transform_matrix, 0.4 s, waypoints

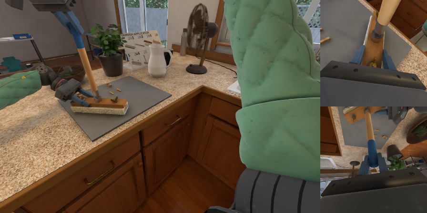R 734 -101 357, 36 -39 -85, 72 69 0, 23. L 765 -72 64, -51 -65 -57, -78 62 -1, 48. Base. Camera 138 -49 408, 68 -46 -57, -55 -83 1
right matrix: -0.585 0.725 0.365 0.734 0.613 0.689 -0.387 -0.101 -0.532 -0.003 -0.847 0.357; gripper: 0.023
left matrix: -0.357 -0.784 -0.508 0.765 -0.444 0.621 -0.646 -0.072 0.822 -0.005 -0.570 0.064; gripper: 0.048
base: 0.000 0.000 0.000

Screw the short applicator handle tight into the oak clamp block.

right matrix: -0.583 0.725 0.367 0.733 0.613 0.689 -0.387 -0.101 -0.533 -0.001 -0.846 0.363; gripper: 0.001
left matrix: -0.356 -0.785 -0.506 0.765 -0.453 0.619 -0.641 -0.072 0.817 0.001 -0.577 0.060; gripper: 0.038
base: 0.000 0.000 -0.001
